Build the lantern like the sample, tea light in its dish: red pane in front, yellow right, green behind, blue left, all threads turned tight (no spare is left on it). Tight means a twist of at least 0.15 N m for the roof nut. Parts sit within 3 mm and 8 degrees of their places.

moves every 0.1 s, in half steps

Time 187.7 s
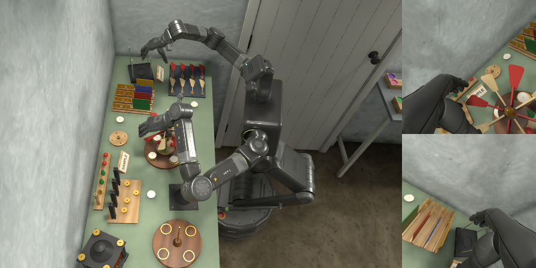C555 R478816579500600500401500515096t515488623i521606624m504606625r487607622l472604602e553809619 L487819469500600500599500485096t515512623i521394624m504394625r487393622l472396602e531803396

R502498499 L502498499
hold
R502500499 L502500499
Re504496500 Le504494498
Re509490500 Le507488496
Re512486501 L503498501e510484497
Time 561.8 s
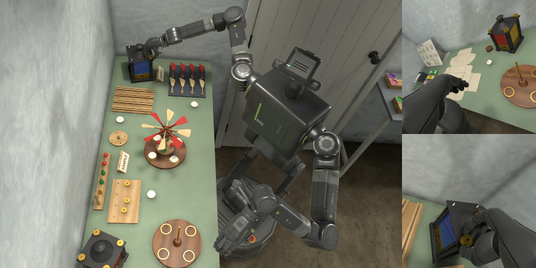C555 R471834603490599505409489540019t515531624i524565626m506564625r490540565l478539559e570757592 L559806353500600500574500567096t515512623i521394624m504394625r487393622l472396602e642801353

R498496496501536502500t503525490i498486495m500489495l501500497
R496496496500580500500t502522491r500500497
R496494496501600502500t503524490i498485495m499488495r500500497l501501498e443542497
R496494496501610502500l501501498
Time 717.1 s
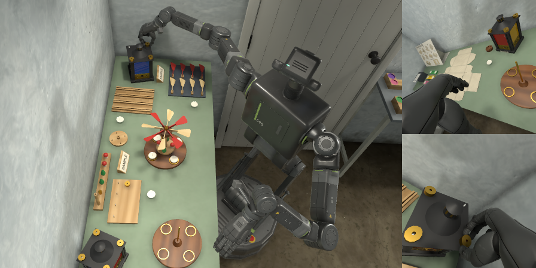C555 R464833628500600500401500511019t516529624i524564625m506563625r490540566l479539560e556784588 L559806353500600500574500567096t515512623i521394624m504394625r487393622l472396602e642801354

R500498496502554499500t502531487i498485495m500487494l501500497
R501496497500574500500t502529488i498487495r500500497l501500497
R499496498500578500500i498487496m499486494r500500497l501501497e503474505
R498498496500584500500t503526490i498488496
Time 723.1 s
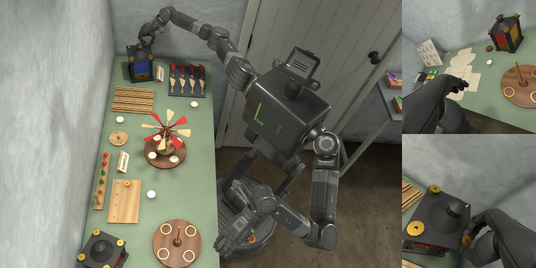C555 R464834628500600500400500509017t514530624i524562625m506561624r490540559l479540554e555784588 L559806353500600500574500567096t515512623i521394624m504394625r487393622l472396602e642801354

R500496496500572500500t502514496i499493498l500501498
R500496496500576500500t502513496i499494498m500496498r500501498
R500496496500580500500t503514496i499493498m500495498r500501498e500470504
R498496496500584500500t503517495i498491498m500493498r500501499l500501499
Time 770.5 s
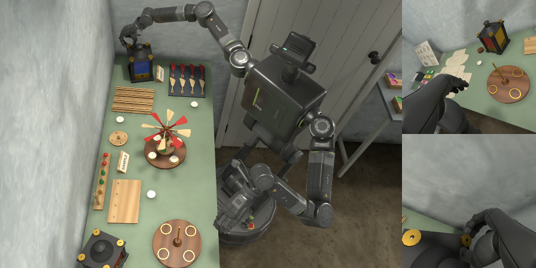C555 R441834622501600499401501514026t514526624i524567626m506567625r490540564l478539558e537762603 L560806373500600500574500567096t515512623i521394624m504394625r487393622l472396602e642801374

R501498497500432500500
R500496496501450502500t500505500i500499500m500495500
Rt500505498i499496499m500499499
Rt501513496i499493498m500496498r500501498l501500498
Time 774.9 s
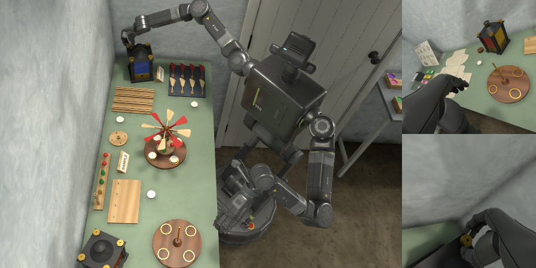C555 R441834621501600500423500564023t513529623i524567625m506566624r490540561l479540555e532754599 L560806373500600500574500567096t515512623i521394624m504394625r487393622l472396602e643801374

R500496500501430502500t500499500
R500496500501436502500t500499500l500500501
R501498497500436500500t501498501r500500501
R502498499499436498500t502500501i500498500m500499501r500500505l500499504
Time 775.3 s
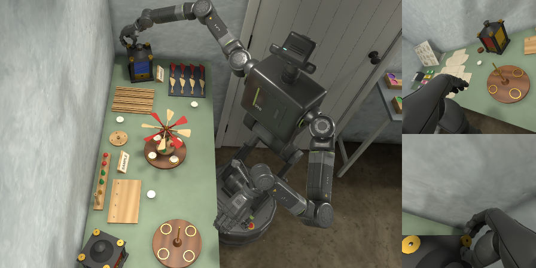C555 R440833622500600500403500523025t514528623i524568625m506567625r490540562l479540556e536758602 L560806372500600500574500567096t515512623i521394624m504394625r487393622l472396602e642801374

R502498499500432500500t501502501i500496500m500497501
R501498497500438500500t501504500i500496500m500496500
R500496496501482502500t500502500i499500500m500498500l500500501
R500496496502532499500t501507498i499497499m500497498r500500499
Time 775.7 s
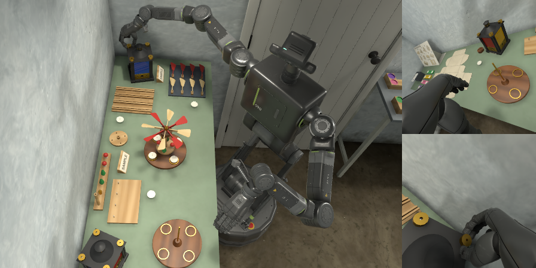C555 R440834622500600499401500487020t515529624i524565625m506564625r490540566l479539559e535766602 L560806373500600500574500567096t515512623i521394624m504394625r487393622l472396602e643801374

R503496496502562499500t502517495i499492498m500493497r500500497l501501498
R502496495501564502500t502519494i499490497m500492497
R500496496501564502500t503518494i498489497m500493497r500500497l501501497
R500496496500564500500t503518493i498489496m500492496r500500497l501500498e481468485
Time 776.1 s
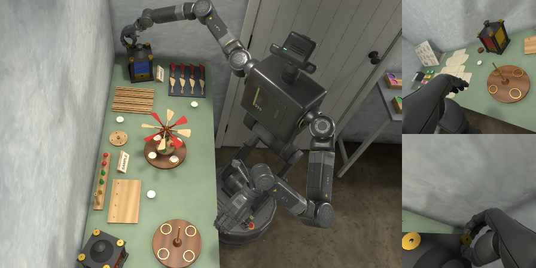C555 R441834622500600500403500525016t514532623i524564625m506562624r490540563l479540557e535756601 L560806372500600500574500567096t515512623i521394624m504394625r487393622l472396602e643801374

R500496496498568501500t503520493i498487496m500491496r500500497l500500498
R498496496498576501500m500491497r500500497l500500498
R498496496500584500500t503515496i498491498m500493498
R498496496500598500500t502505499i499498500m500498500r500500501l500500501
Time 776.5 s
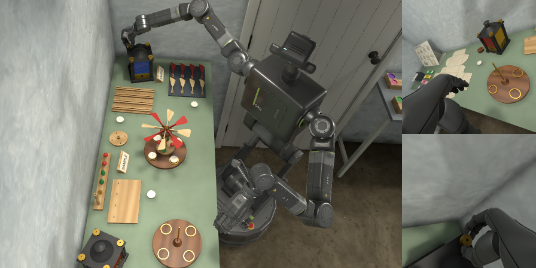C555 R441834621500600499426501568015t513532623i524563625m506562624r490540560l479540555e530754598 L560806373500600500574500567096t515512623i521394624m504394625r487393622l472396602e643801374

R500496496501590502500t501500500i500502500m500501500
R500496496500518500500t501499499m500502499
R501498497500442500500t501499499i500503499m500502499
R504496500500408500500t501498500i500503500m500502500
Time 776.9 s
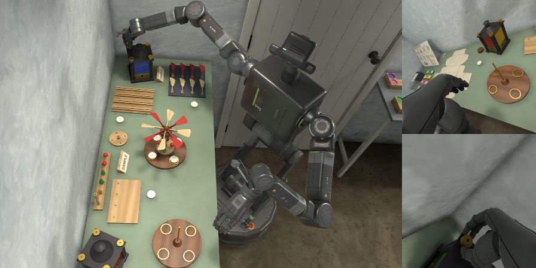C555 R440834621500600500445500583021t513529623i524565625m506565624r490540562l479540556e528755596 L559807372500600500574500567096t515512623i521394624m504394625r487393622l472396602e642801374

R504496500500412500500t501499500i500502500m500501500
R503496501500422500500
R500496500501432502500
R500496500501438502500r500500501
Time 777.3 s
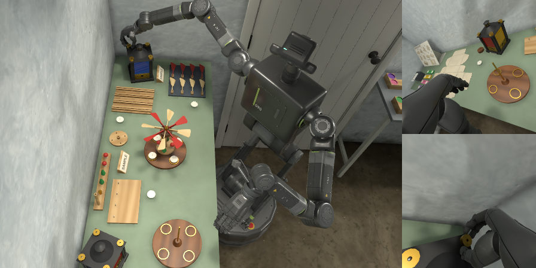C555 R440833621500600500409500541023t514528623i524567625m506566624r490540562l479540556e534753600 L560806373500600500574500567096t515512623i521394624m504394625r487393622l472396602e643801374

R502498499500438500500t500498500m500501500r500500502l500500502
R502498499499436498500t501500501i499498500m500499501r500500504l500499504
R501498497499432498500t501502501i499496500m500497501
R500498496500436500500
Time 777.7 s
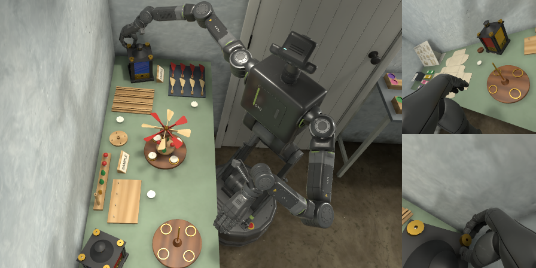C555 R441834622501600499400501499022t515528624i524566625m506565625r490540565l478539559e535763602 L560806373500600500574500567096t515512623i521394624m504394625r487393622l472396602e643801374

R500496496501458502500t500504500i500499500m500497500
Rt501509497i500497499m500497498l501500499
Rt502520493i499492497m500492496r500500497l501500497
Rt502521493i499491497m500492496
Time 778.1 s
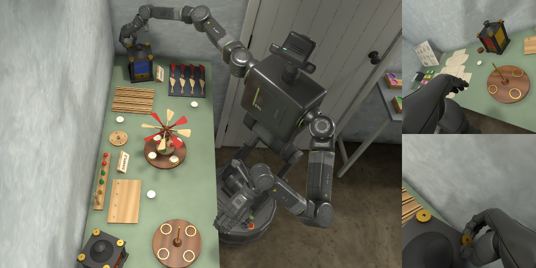C555 R440834622500600500402500480017t515531624i524564625m506563625r490540565l479539559e533766601 L560806373500600500574500567096t515512623i521394624m504394625r487393622l472396602e643801374

Rt502520493i499490497m500491496r500500497l501500497
R501496497500518500500t503520493r500500497l501501497
R501496497502544499500t503521492i498489497m499489496r500500497
R503494496502562499500m499490496r500500497l500500498
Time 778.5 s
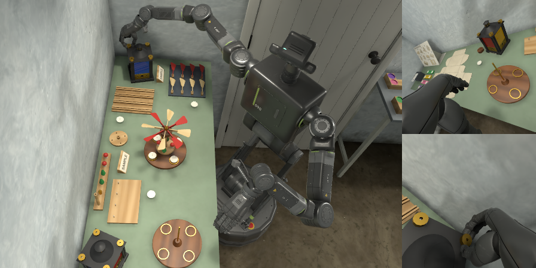C555 R440834622500600500401500488016t514532624i524563625m507562624r491540561l479539555e535764602 L560806373500600500574500567096t515512623i521394624m504394625r487393622l472396602e643801374

R500494496501564502500t503520493r500500497l500500498
R500496496499564503500t503518494i499490497m500491497l500500498
R500496496498564501500e483462484
R500496496500566500500r499501498l500501499
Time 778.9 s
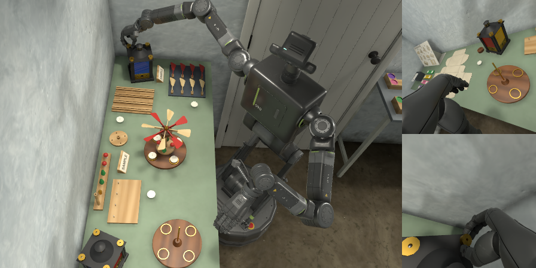C555 R441834622500600500407500537016t515532624i524563625m506562625r491540558l479540553e534754600 L560806373500600500574500567096t515512623i521394624m504394625r487393622l472396602e643801374

R500496496500570500500
R500496496500576500500t503518494i498491497m499492496
R497496495498590501500t501509498i499496499m500496499r501500500
R498496496500606500500t500499500i501500500m501500500r501499501l500499500
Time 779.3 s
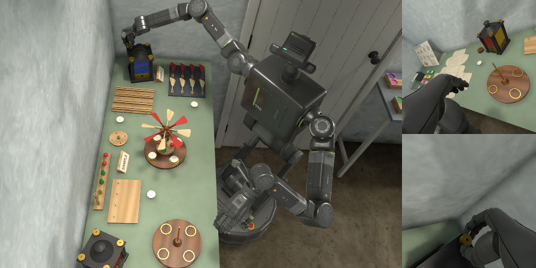C555 R441834621500600500438500578017t514531624i524563625m506562625r490540557l479540552e529753596 L560806373500600500574500567096t515512623i521394624m504394625r487393622l472396602e642801374

R498496496500560500500i500501500m500501500
R501496497500474500500t501499500i500502500m500502500
R504496498500418500500t502499500i500503500
R507496501500410500500t501498499i500504500m500502499
